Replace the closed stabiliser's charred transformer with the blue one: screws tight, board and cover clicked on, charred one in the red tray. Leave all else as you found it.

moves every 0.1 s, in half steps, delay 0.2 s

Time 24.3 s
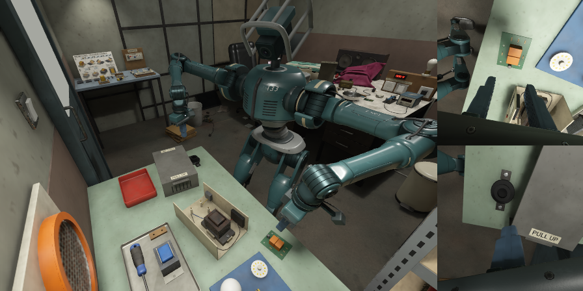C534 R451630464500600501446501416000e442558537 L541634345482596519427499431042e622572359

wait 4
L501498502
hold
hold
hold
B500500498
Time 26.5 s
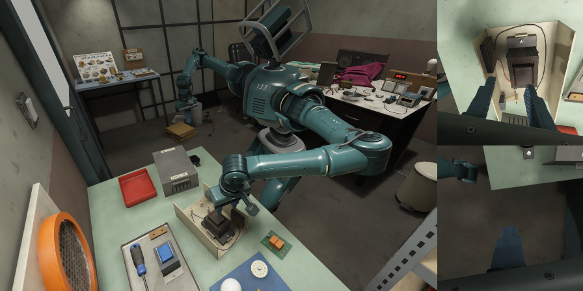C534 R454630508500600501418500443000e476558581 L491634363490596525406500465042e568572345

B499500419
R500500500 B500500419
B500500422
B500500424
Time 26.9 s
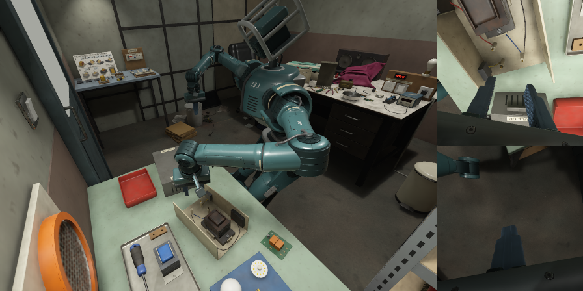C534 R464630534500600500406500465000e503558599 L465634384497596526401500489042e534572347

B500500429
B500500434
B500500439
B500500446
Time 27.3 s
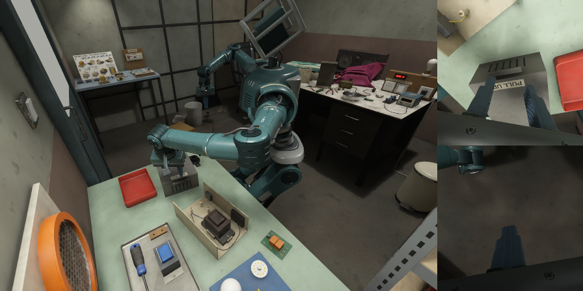C534 R478630554500600500401500487000e531558609 L446634408503596526401500511042e506572357

B500500453
B500500462
B500500470
R500500500 B500500478
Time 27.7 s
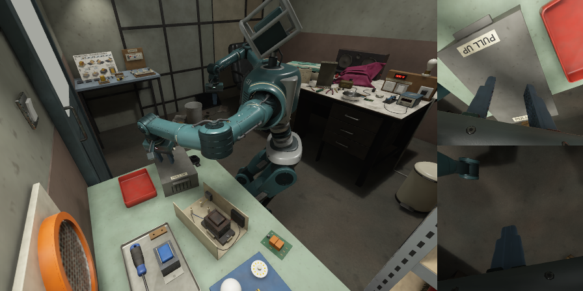C534 R491630566500600500400500502000e549558612 L436634427507596525404500526042e489572366

B500500487
B498501496
B494505500
B486511501
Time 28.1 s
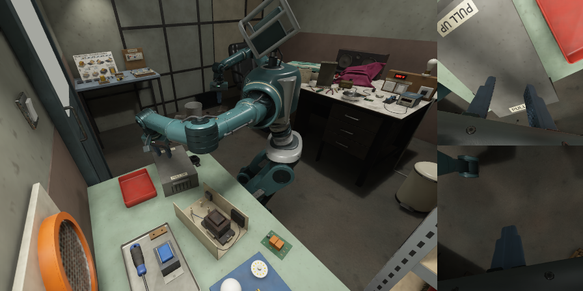C534 R496630570500600500400500508000e555558612 L433634434508596525405500532042e484572369

B478518500
B470524500
B465528500
B461531500
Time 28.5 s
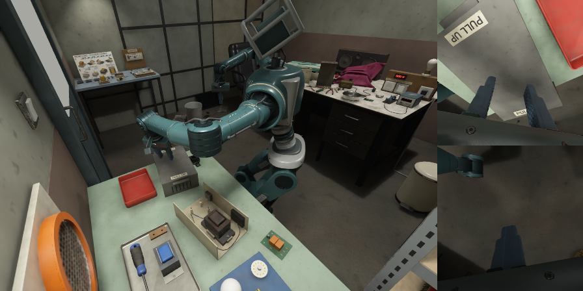C534 R500630563501600500400501508000e561558602 L438634426508596525405500532042e490572359

B458534500
B458535501
B459533501
B461531500
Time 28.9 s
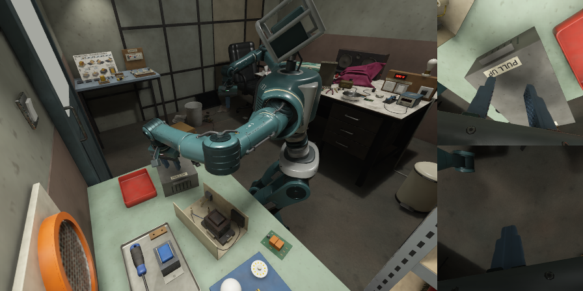C534 R512630543501600500400500508000e573558583 L450634407508596525405500532042e502572340

B465528500
B471524500
B477519500
B484513500
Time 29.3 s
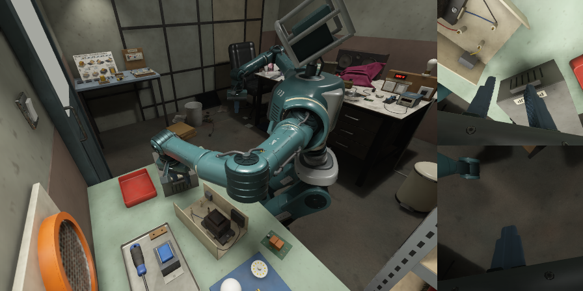C534 R523629525500600501400500508000e583558566 L461634389508596525405499531042e513572323

B492506500
hold
hold
hold
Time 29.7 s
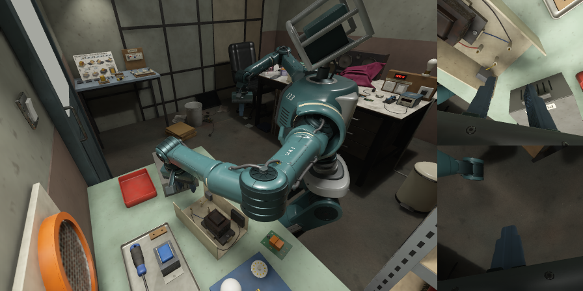C534 R527629519500600501400500508000e586558561 L465634382508596525405499532042e516572318

hold
hold
hold
L494500484498494499500
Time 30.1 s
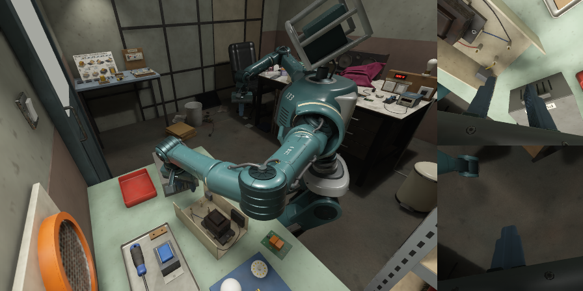C534 R527630519500600500400500508000e586558561 L465634383508596525405500532042e516572318

L487502463494486498503
L473502435491476496500
L462504409487466495503
L456504391485460496500
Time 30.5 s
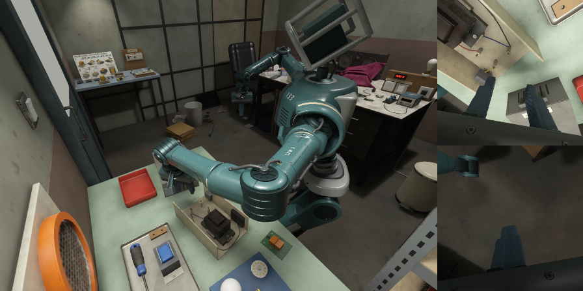C534 R527630519500600500400500508000e586558561 L463634377507597523403501525045e517573317

L457504386484458498500
L456504385484456498500
L454504385484456498505
L454504383485456500500e490492508
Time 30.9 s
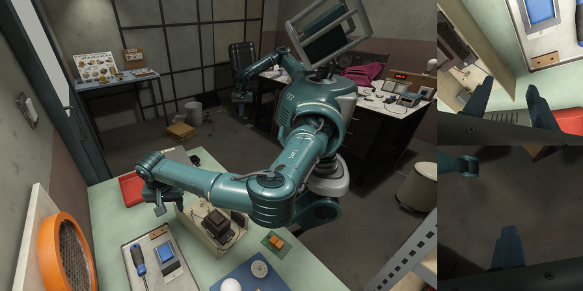C534 R527630519500600500400500508000e586558561 L453635354504599515400505494048e519574315

L456504383485456502503
L456506389485456502500
L460516401485458502500
L472536435489474501500
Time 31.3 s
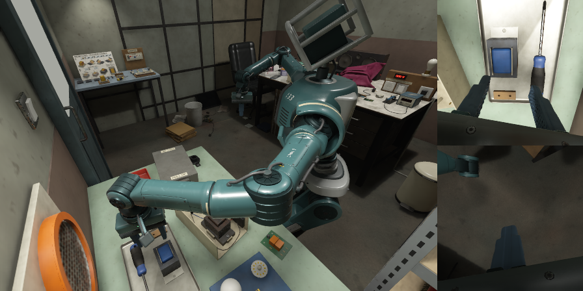C534 R527630519500600500400500508000e586558561 L443635329502600506408504461056e516573318

L487550470
L494546490
L499532498499500502500
L499516502
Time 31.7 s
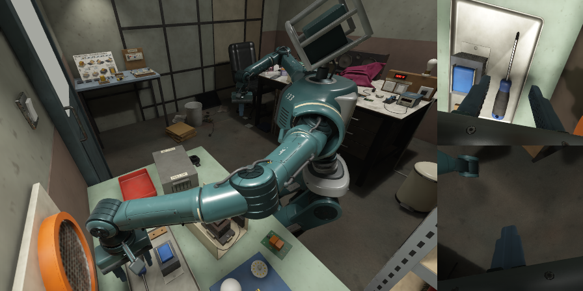C534 R527630519500600500400500508000e586558561 L438644317501600500415501447056e512575321

hold
hold
hold
hold
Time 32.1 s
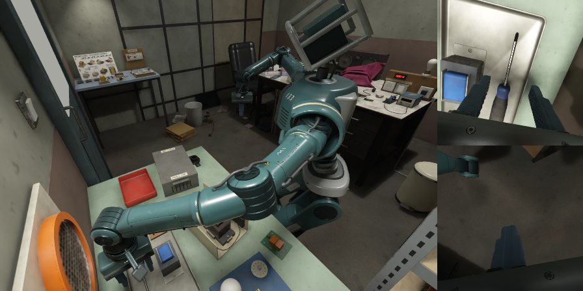C534 R527630519501600500400500508000e586558561 L438647317500600500415500447056e512576321

hold
hold
L498498501
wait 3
L501512502500500500491
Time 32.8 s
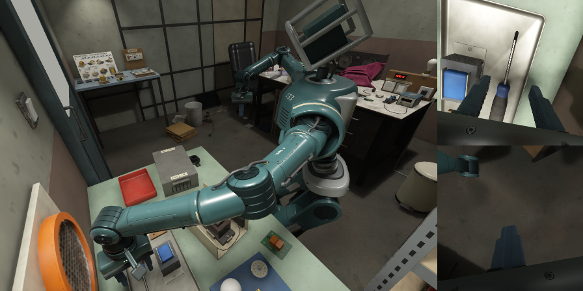C534 R527630519501600500400500508000e586558561 L438646317500600500415500447056e511576321

L501522504500500500478
L500528506
L500530506500502500480
L498534506
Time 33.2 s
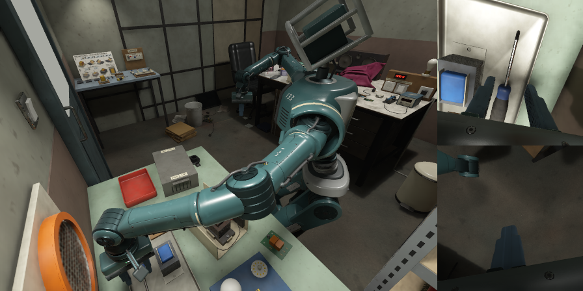C534 R527630519501600500400500508000e586558561 L438650318500600500415500447034e511577322

L499536504498500501494
L499538502498500501500
L502538501
L502532501
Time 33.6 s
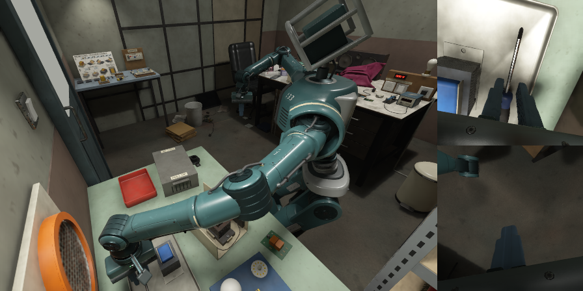C534 R527630519500600500400500508000e586558561 L438658319500600499415499447019e509579323

L500522500
L498512499
hold
hold
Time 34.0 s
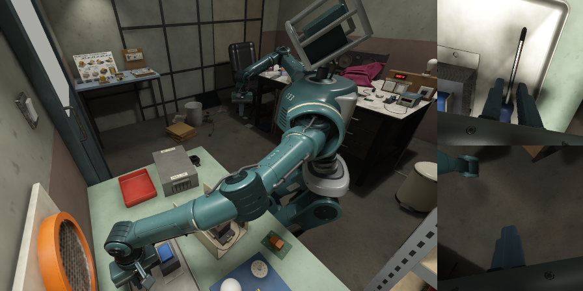C534 R527630519500600500400500508000e586558561 L438664319500600499415499447019e508581324

L500498500500500500480
hold
hold
hold
hold
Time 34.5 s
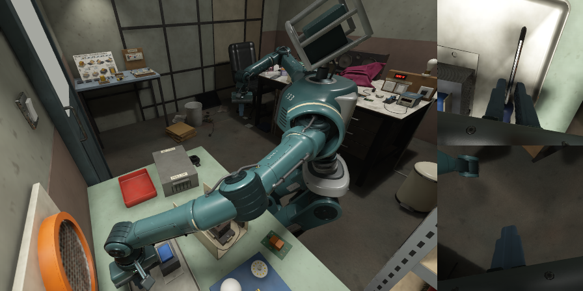C534 R527630519501600500400500508000e586558561 L438663319500600499415499447006e508581324

hold
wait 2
R494490490496502501510 L500484500
R488476476489504503513 L500464500
R477454455480508507500 L499444502
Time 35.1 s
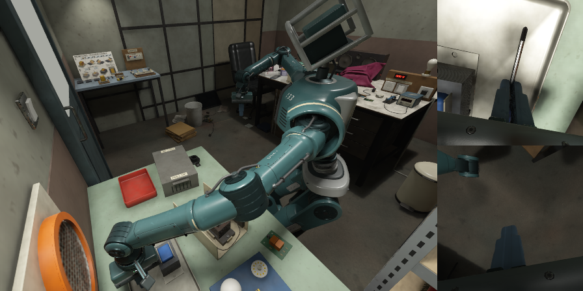C534 R526629518500600499400500508002e586558561 L438662319500600499415499447004e508581324

R467438438473510509514 L499426502
R460424425466512510500 L499404502
R459420421463514509514 L501394504502500499500
R457416419461514508500e482480489 L510404525505504497500
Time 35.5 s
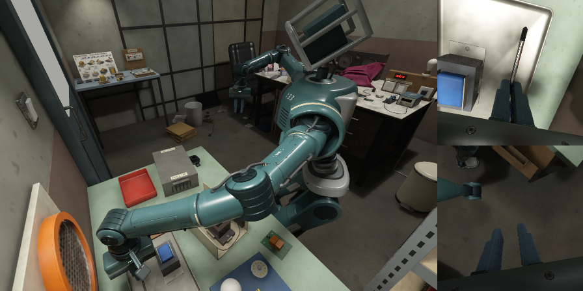C534 R520616506494598480401497516025e584555560 L438646319500600499415499447004e512576321

R457416419461514508513e480480489 L521426553509510496500
R457418420463512509500e478488490 L534454583514516495500
R460422425463510507509e476492490 L544476609518520494500
R465430435467510506500e478490488 L549486620522522495500
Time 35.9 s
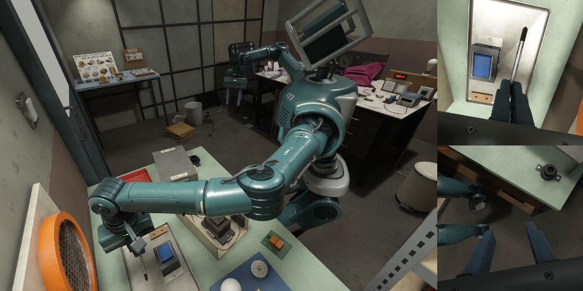C534 R510598488484588455404496527047e579552557 L442630329502600505412504454004e516572318

R472444449474508504500 L551486623524522496500
R482462466481504503500 L551486623521522497500
R490478481489502501500 L551486623521522497500
R494490492496502501500 L551486623523522498500
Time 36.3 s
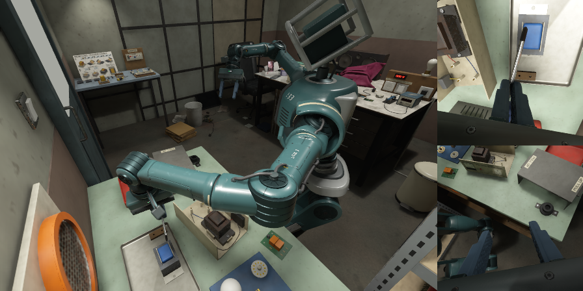C534 R504586477479577440405500533054e575550555 L453626355506598519405512470004e519573315

R499498498498500499503 L549486620525522498500
L551486623525522500500e484490512
L549484622523522500500
L551484623524520502500
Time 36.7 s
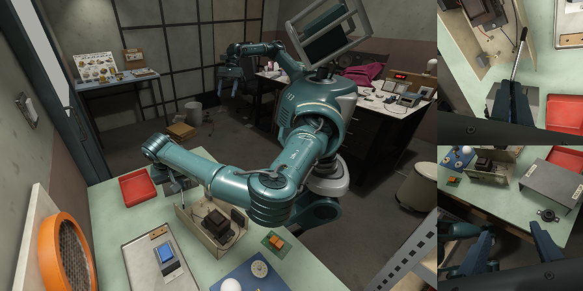C534 R503585476479576438406501533057e574550555 L465623381511594533402516489004e518572316

R500500500 L551486623524520502500
L549484622524520502500
L549484622526520503500
L549484622526520505500e461486539
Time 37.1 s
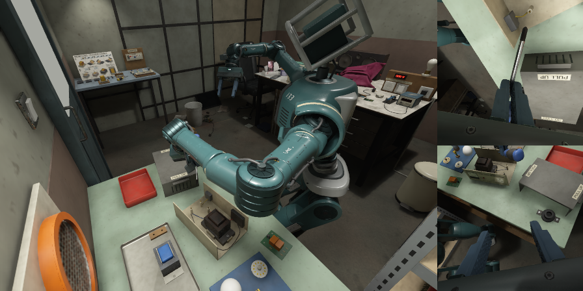C534 R503585476479576438406500533057e574550555 L476620407516588546401515507004e512571321

L549482622526518505500e460482543
L551482623526518505500
L548484616525516507500
L542486602523514506500
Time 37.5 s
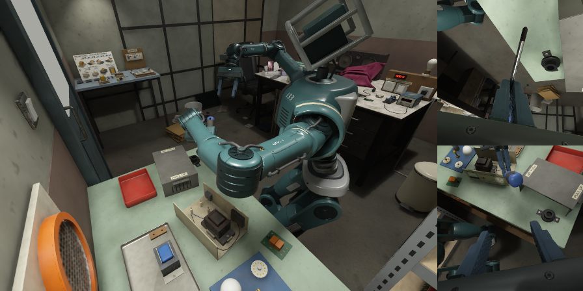C534 R503585476479576438406500533057e574550555 L487616433521579558403508523004e503568331

L534488585519512505500
L524492560514508504500
L514494535508504502500
L506498516
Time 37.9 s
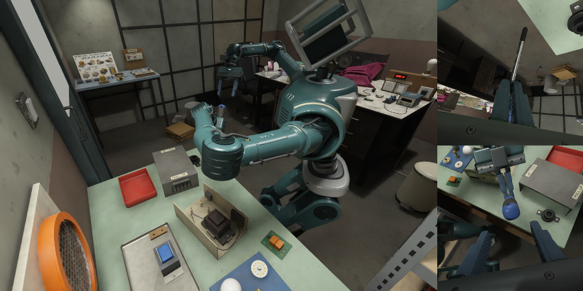C534 R503585476479576438406500533057e574550555 L495613451523572566405501533004e496567341

hold
hold
hold
R496510491499502502500
R493522480499502502496
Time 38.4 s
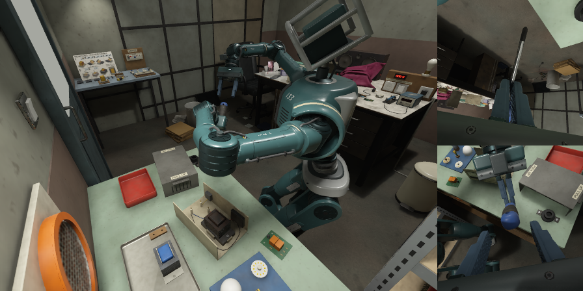C534 R503585476479576438406500533057e574550555 L495613453523571567406500533004e495567342

R490534468
R485542463500500500495
R485548461
R485550461500500500496
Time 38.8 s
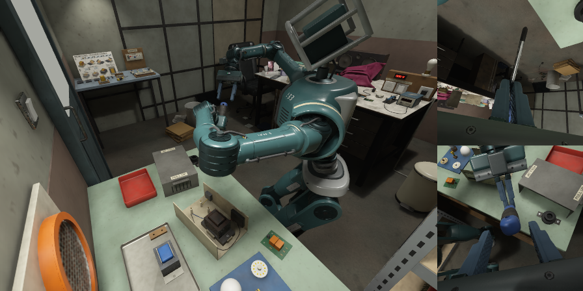C534 R501590471478575438406500534049e570550553 L495613453523571567406500533004e495567342

R485548461
R487542463
R491532473
R494520482
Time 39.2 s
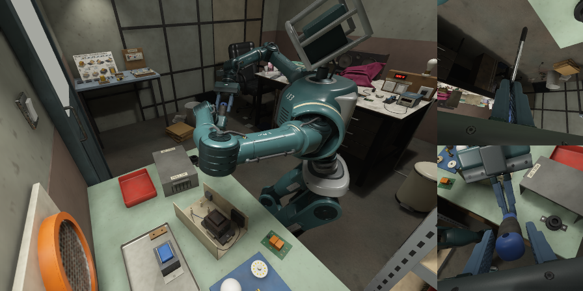C534 R498601462478575438406500534045e562551549 L495613453523571566406500533004e495567342

R498510493
hold
R500500500
R500498500500500500460
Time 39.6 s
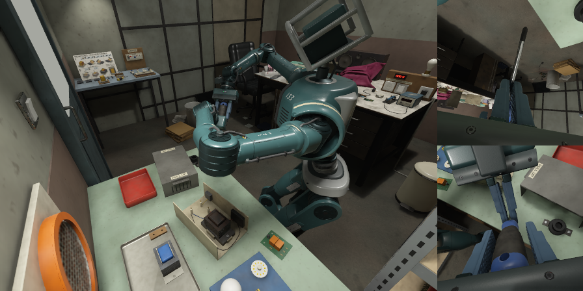C534 R497605459478575438406500534045e559552548 L495613453523571567406500533004e495567342

R500498500500500500460
R500500500500500500460
R500500500500500500466
hold
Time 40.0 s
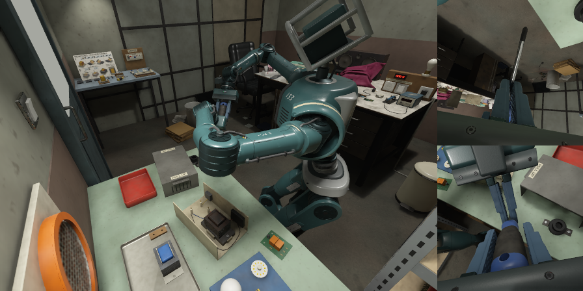C534 R497605459478575438406500534033e559552548 L495613453523571567406500533004e495567342

hold
hold
hold
L500500500500500500521
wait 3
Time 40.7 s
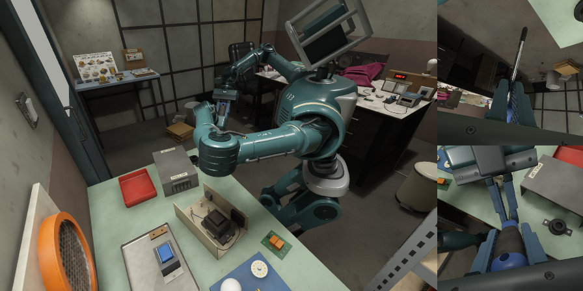C534 R497605459478575438406500534032e559552548 L495613453523571567406500533017e495567342

hold
hold
L499494496
L495484486
L491474471
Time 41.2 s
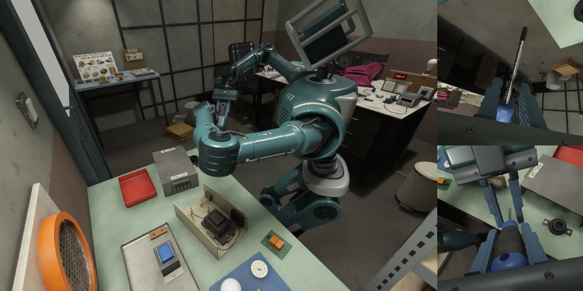C534 R497605459478575438406500534032e559552548 L495613453523571566406500533025e496567342

L485466455498502501500
L484482436487504509500
L483514415470510519500
L484540403457514524500
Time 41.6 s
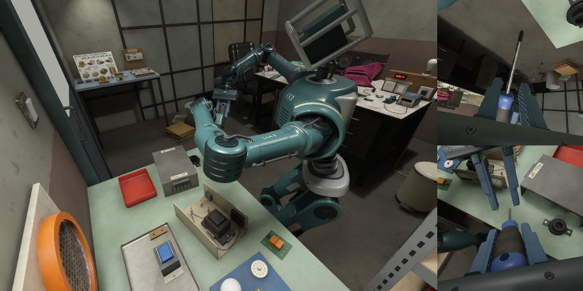C534 R497605459478575438406500534032e559552548 L492607443522574564406499534025e500566335

L483548398452514525500
L482550396450516524500e514486487
L482548396451518522500e514484487
L483542405456516519500
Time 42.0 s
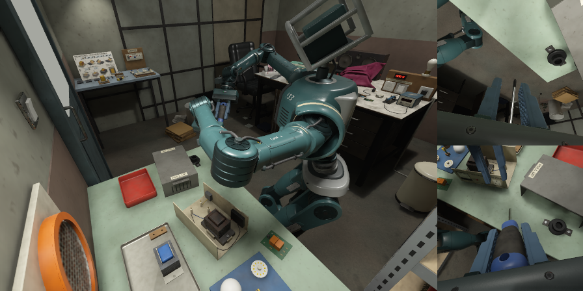C534 R497605459478575438406500534032e559552548 L489617421512593533411495546025e504564331

L486536418461514517500
L491526440470510511500
L494516461480506507500
L497510479488504505500
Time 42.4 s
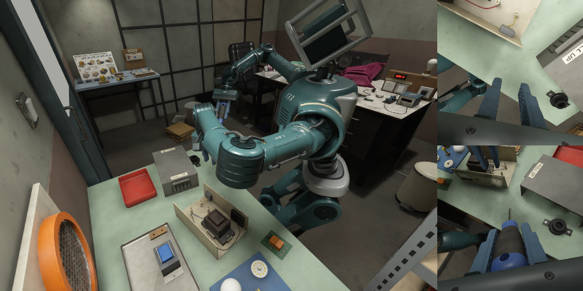C534 R497605459478575438406500534032e559552548 L485624404502600506417499555025e506563329

hold
L501500498498500499500
hold
hold
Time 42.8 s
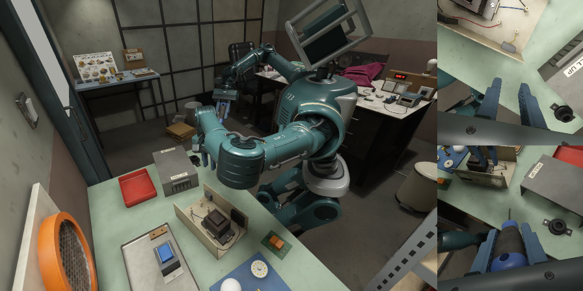C534 R497605459478575438406500534032e559552548 L485626401500600500418500557025e506563329

B502498500
B508494500
B515487500
B523480500
